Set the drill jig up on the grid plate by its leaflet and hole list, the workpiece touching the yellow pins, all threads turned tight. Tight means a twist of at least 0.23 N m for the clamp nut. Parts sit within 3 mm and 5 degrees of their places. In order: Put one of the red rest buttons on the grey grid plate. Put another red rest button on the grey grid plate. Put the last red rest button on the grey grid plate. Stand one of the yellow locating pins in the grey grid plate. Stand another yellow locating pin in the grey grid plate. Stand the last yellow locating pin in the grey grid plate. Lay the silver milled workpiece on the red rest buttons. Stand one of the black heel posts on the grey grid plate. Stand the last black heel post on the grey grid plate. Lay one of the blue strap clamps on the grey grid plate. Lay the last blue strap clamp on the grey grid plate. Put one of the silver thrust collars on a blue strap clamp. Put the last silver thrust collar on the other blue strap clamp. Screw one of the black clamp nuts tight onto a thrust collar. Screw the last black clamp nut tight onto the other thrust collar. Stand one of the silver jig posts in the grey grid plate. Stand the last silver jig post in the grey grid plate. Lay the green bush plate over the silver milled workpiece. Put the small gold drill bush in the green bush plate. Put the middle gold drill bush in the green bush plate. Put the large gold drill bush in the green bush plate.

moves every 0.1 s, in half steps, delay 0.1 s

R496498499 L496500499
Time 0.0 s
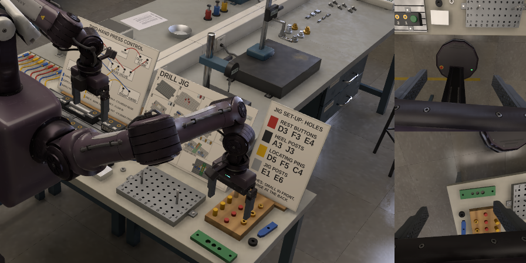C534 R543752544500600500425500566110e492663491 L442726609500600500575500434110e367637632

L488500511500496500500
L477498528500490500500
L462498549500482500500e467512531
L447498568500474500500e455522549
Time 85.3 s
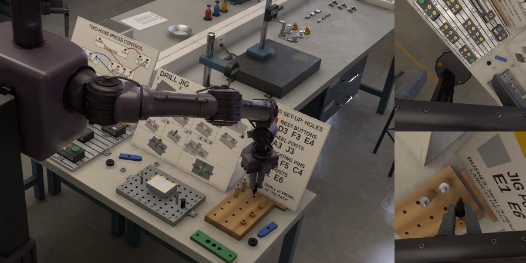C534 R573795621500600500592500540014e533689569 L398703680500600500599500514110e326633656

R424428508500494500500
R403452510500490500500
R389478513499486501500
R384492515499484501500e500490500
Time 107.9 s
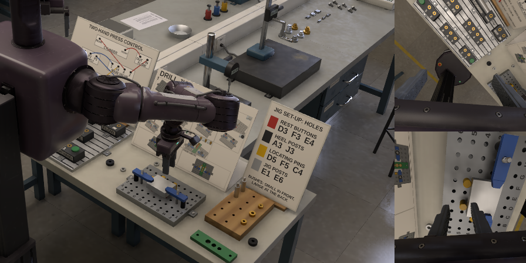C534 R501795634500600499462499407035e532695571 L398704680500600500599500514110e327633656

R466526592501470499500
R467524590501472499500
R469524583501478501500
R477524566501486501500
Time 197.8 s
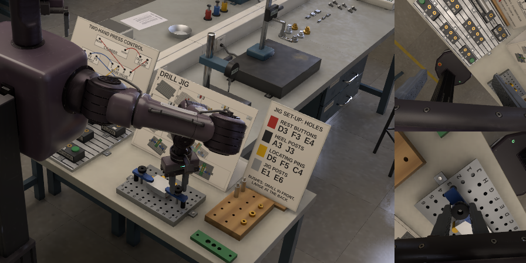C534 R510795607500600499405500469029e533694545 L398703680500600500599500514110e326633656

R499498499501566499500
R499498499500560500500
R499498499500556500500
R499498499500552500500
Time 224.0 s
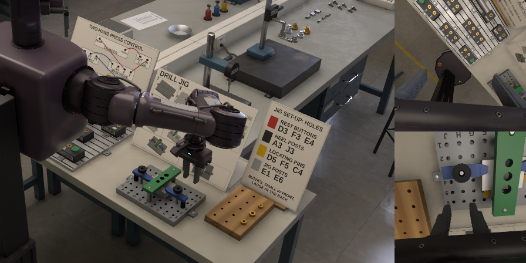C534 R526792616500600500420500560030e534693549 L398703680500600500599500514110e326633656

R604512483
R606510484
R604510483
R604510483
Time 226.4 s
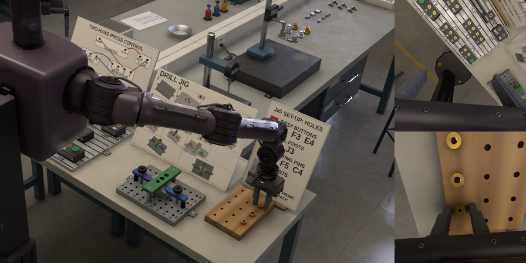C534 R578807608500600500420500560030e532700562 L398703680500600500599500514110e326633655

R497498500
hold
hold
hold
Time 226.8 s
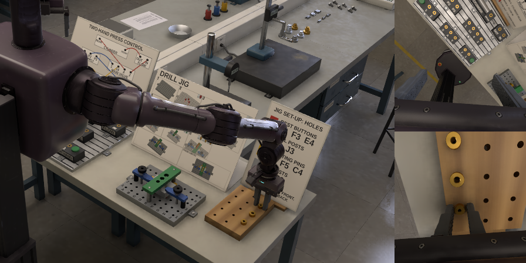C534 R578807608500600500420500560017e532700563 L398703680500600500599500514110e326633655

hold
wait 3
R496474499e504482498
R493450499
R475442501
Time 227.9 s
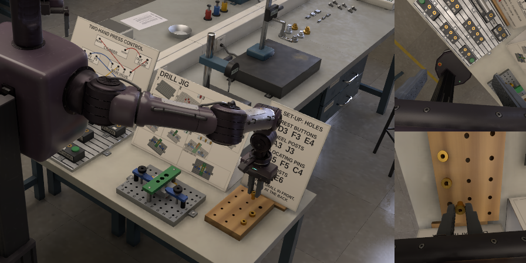C534 R566794609500600500420500560017e534692549 L398703680500600500599500514110e326633655

R398482509
R398482509
R398482509e500494497
R398484509e502492504
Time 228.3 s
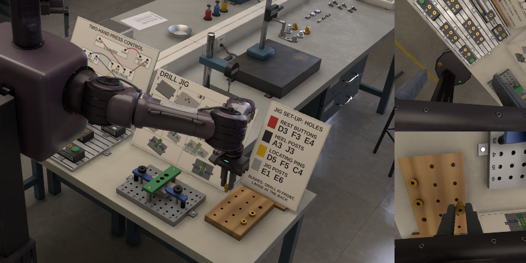C534 R543790612500600500420500560017e534691545 L398703680500600500599500514110e326633656

R400484510
R400482507
R398482509
R398484509
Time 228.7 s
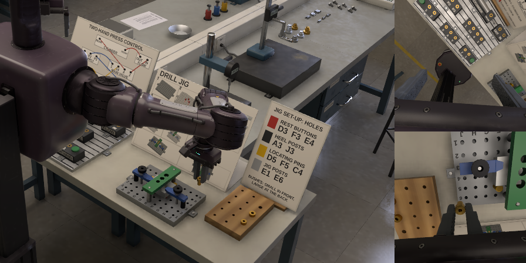C534 R524787613500600500420500560017e534691546 L398703680500600500599500514110e327633656

R400484507
R403488507
R411496507
R441512505
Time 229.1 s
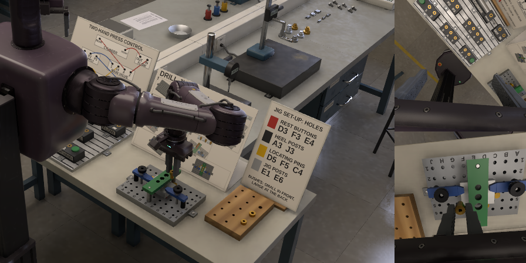C534 R502784616500600500420500560017e534693554 L398703680500600500599500514110e327633656

R469524501e497508527
R489518498
hold
R500500497
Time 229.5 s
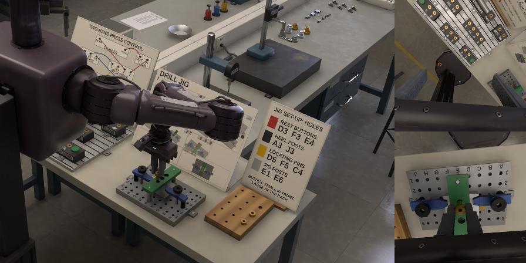C534 R493788617500600500420500560017e533695560 L398704680500600500599500514110e326633656

hold
hold
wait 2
R501500499
hold
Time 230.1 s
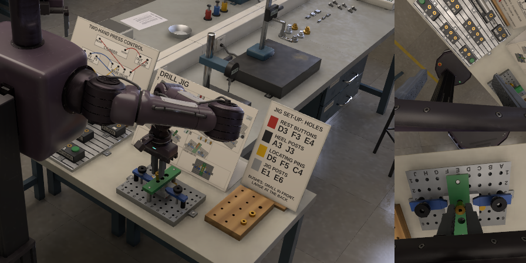C534 R494788617500600500420500560017e533695560 L398703680500600500599500514110e326633656

R500498497
hold
hold
R500502497
R500506497
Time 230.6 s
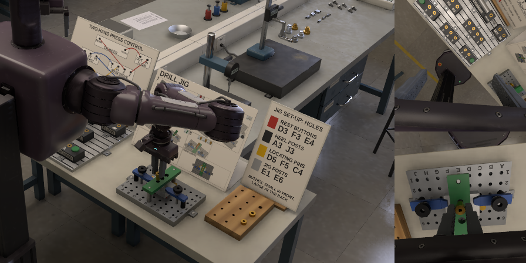C534 R494788616500600500420500560017e533695560 L398703680500600500599500514110e326633656

R500508497
R499508499
R499510499
R499512499
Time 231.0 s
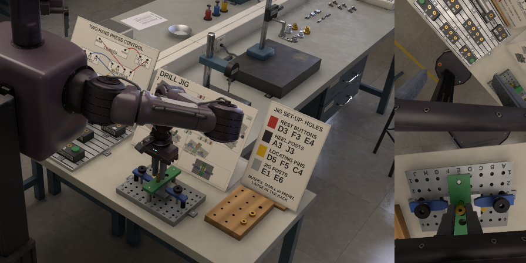C534 R494789616500600499420500560017e533696560 L398703680500600500599500514110e326633656

R499512499
R499512499
R499512499
R499510499
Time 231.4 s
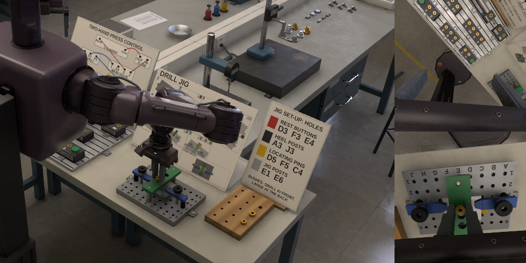C534 R494792616500600499420500560017e533697560 L398703680500600500599500514110e326633656

hold
hold
R500500497500500500510
hold
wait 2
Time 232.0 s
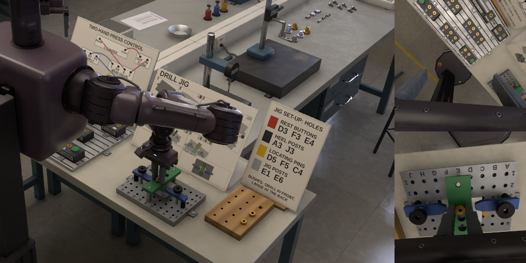C534 R494794616500600500420500560017e533698560 L398703680500600500599500514110e326633656

hold
R499500499
R499498499
R499486499
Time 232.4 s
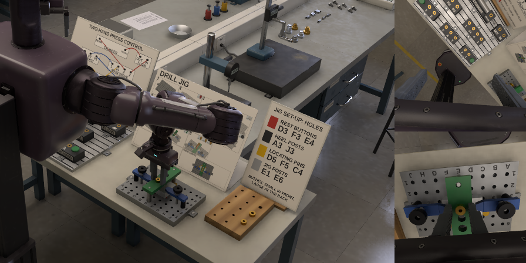C534 R494794616500600499420500560027e533698560 L398703680500600500599500514110e326633656

R503472497
R521464489
R545466479500500500505
R567484470
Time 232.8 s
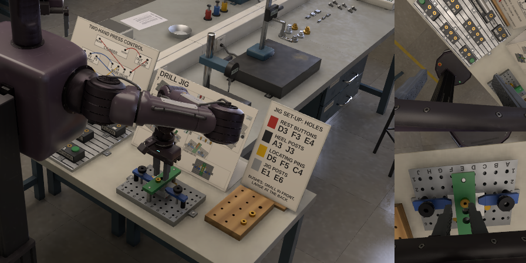C534 R499787614500600500420500560027e534694554 L398704680500600500599500514110e326633656

R587504463
R595512460
R594512459
R592512460
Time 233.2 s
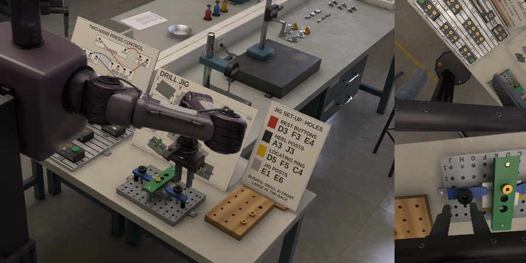C534 R519789606499600500420500560032e533691540 L398703680500600500599500514110e326633656

R592512460
R592512460
R591512462
R592512460
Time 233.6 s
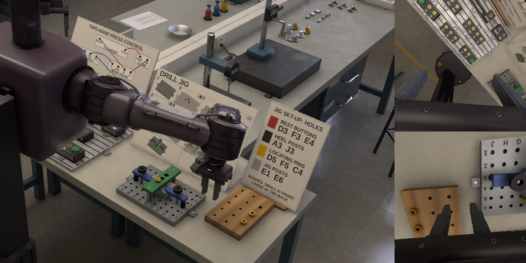C534 R538792598499600500420500560032e531690533 L398703680500600500599500514110e326633656

R591512462
R587516463e502498504
R578522466e505500515
R552528477
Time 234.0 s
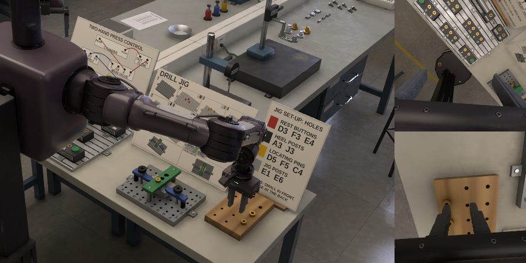C534 R560797589499600500420500560032e531689533 L398703680500600500599500514110e327633656

R522530488
R504518496
R499504499
hold
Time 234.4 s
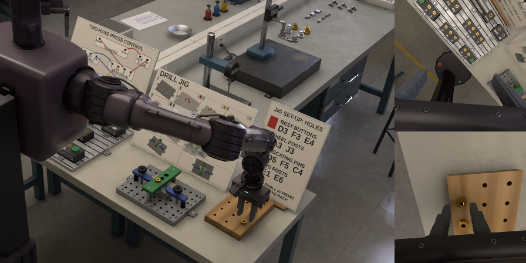C534 R564801588500600500420500560032e532691534 L398703680500600500599500514110e326633656

hold
hold
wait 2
R494498500
hold
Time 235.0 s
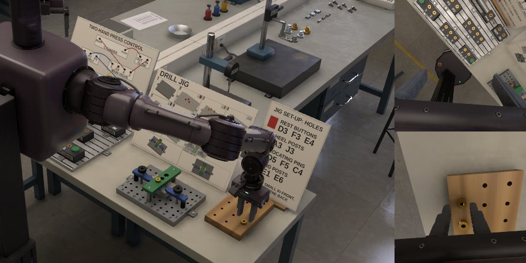C534 R564801588500600500420500560032e532691534 L398703680500600500599500514110e327633656

hold
hold
R497516500
R496532502
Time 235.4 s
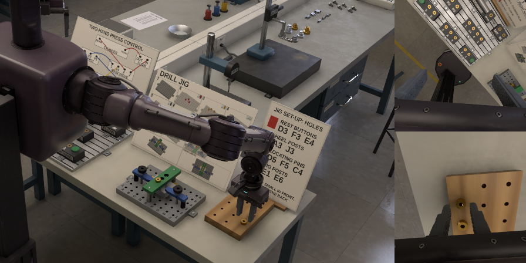C534 R563802588500600500420500560032e532691534 L398703680500600500599500514110e327633656

R496526502
R497512500
hold
hold
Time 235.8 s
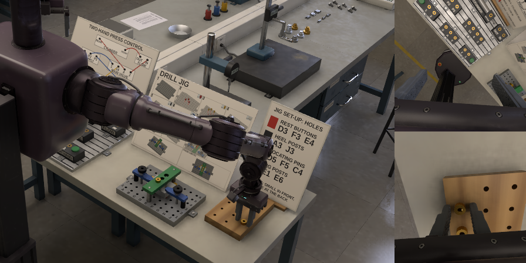C534 R563807588500600500420500560032e532693537 L398703680500600500599500514110e327633656

R497498497501500499478
hold
hold
hold
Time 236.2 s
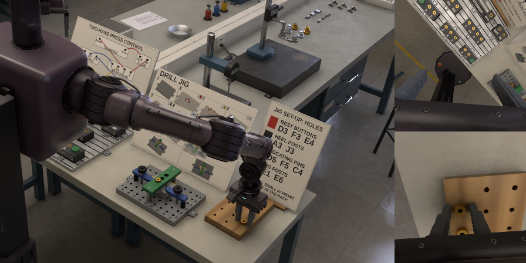C534 R563807588500600500420500560032e532693536 L398703680500600500599500514110e326633656

hold
hold
hold
hold
R497474500
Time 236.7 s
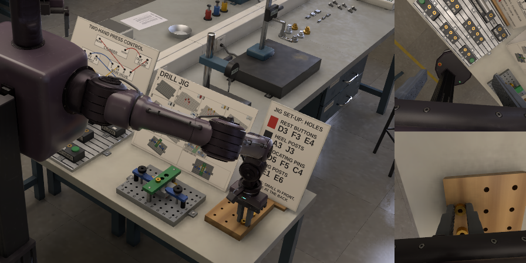C534 R563807588500600500420500560019e532693536 L398703680500600500599500514110e327633656

R496450502
R478442509
R455444518
R433456530
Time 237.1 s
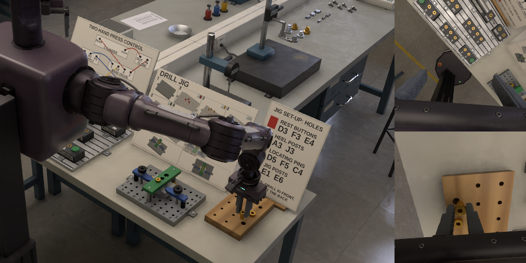C534 R558796590500600500420500560019e531689532 L398703680500600500599500514110e326633656

R416470539
R407476544
R407476544
R408476542e508502532
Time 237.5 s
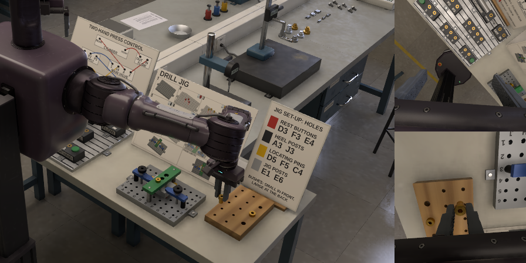C534 R542790599501600500420500560019e531689532 L398703680500600500599500514110e327633656

R408476542e510502539
R408476542e510504548
R406476541e509506555
R408476542e508508562
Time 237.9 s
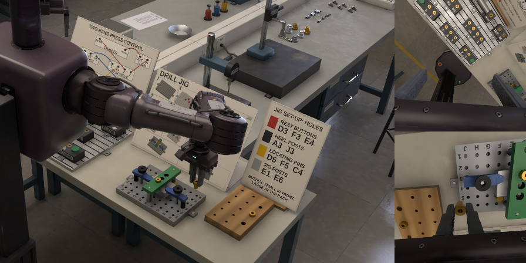C534 R519785610501600500420500560019e533690542 L398703680500600500599500514110e327633656

R408480542e505512571
R411490542e502510579
R419504536e500502579
R448520523e496502560
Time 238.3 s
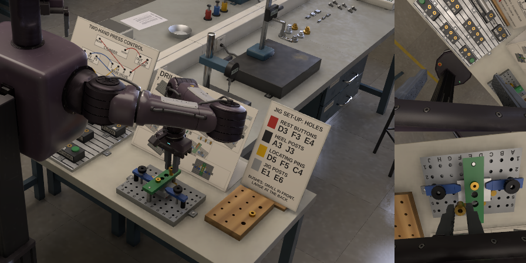C534 R500783619501600500420501560019e534691559 L398704680500600500599500514110e327633656

R475530509
R492520500
hold
hold
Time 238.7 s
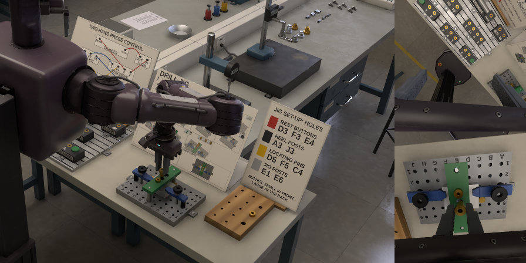C534 R497787620500600500420500560019e534693562 L398703680500600500599500514110e326633656

hold
R499500499
hold
hold
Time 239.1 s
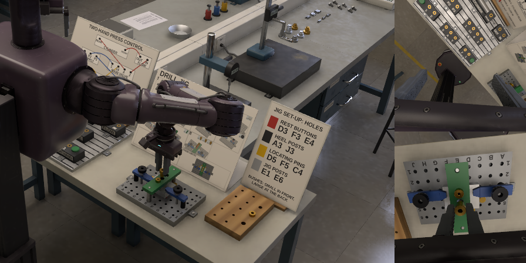C534 R497787620500600500420500560019e534693562 L398703680500600500599500514110e326633656

R501500499
hold
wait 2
R500504497
R500508497
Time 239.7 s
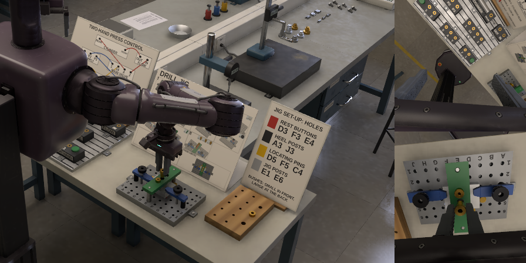C534 R497788620500600500420500560019e534693562 L398703680500600500599500514110e326633656

R500508500
R500508500
R499510499
R497510497
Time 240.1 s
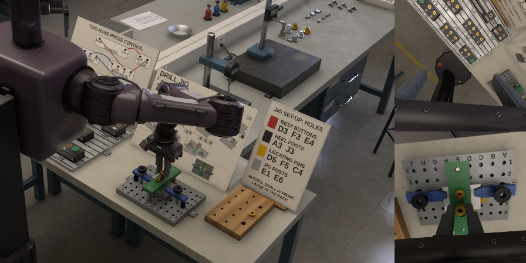C534 R497790621500600500420500560019e533694563 L398703680500600500599500514110e326633656

R497516497
R497522497
R500526497
R501528499
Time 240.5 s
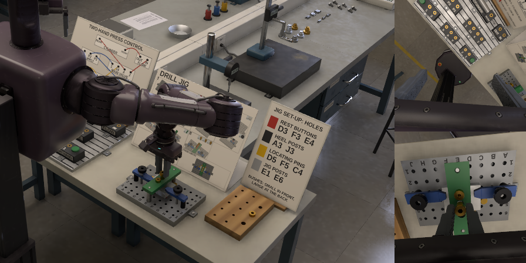C534 R497791620501600500420501560019e533694563 L397703680500600500599500514110e327633656

R501524499
hold
hold
hold
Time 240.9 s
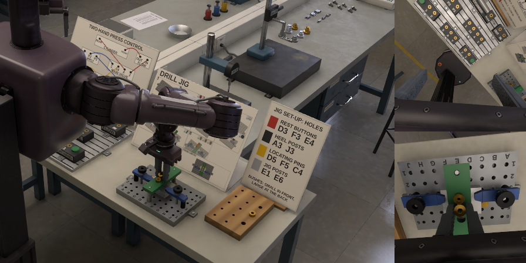C534 R497793620500600500420500560019e533695563 L398704680500600500599500514110e327633656

R503494500
R503480500
R500470500
R497468497
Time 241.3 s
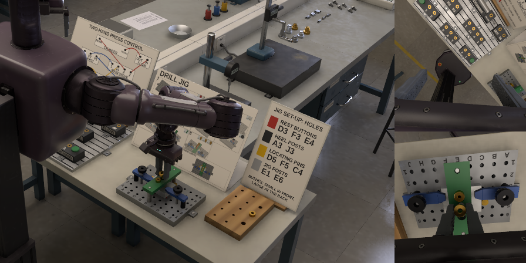C534 R497791621500600500420500560019e533695563 L398704680500600500599500514110e327633656

R496478496
hold
hold
hold
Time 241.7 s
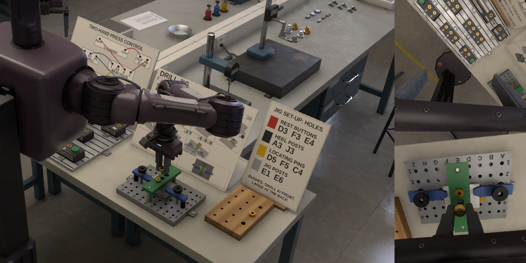C534 R497787620500600500420500560019e534693562 L398703680500600500599500514110e326633656

R500504500490500507500
R499508499479500516500
R499508499475500518500e493492548
R499508499476500516500e492484553
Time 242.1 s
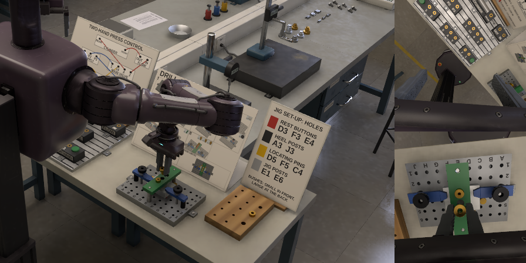C534 R497788620492599490420500560019e533693568 L398703680500600500599500514110e326633656

R499506499476500516500e489486553
R498506496478500518500e487490551
R500502497488500510500
hold
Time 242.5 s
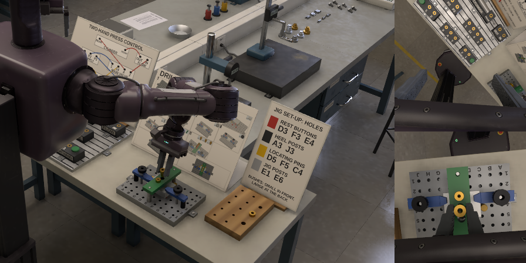C534 R497790621480594473420500560018e531690577 L398704680500600500599500514110e326633656

hold
hold
hold
hold
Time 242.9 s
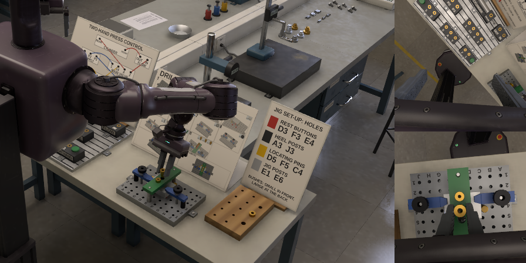C534 R497790620480594473420500560018e531690577 L398703680500600500599500514110e326633655

hold
hold
hold
R498502496
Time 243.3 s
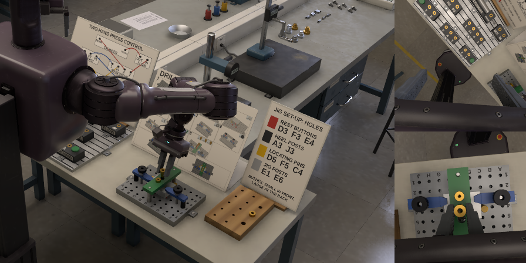C534 R497790621480594473420500560018e531690577 L398703680500600500599500514110e326633656

R499508499e496494516
R499510499e496488516
R500508500500500500500e496494513
R499508499
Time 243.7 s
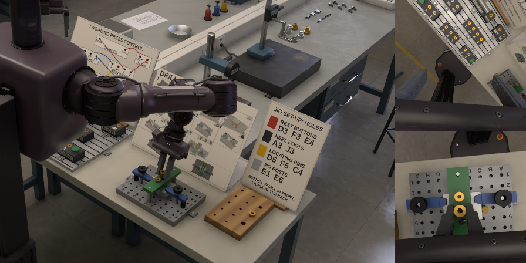C534 R497792620480594473420500560018e530689578 L398704680500600500599500514110e326633655

R499508499
R500508497
hold
hold
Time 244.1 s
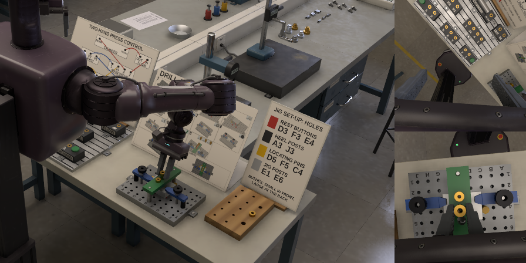C534 R497792620480594473420500560018e530689579 L398703680500600500599500514110e326633656

R497494494
R493478490
R491464489e504472493
R491464486e503466497
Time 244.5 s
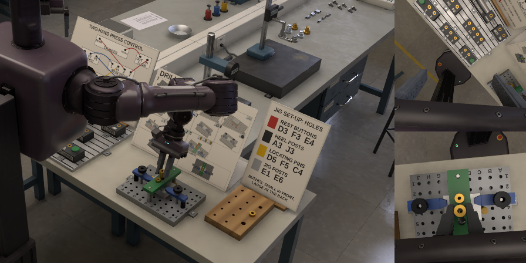C534 R496789620480594473420500560018e531688578 L398704680500600500599500514110e327633656

R494478492e502478504
R497492497e499496504
Re499502504
hold
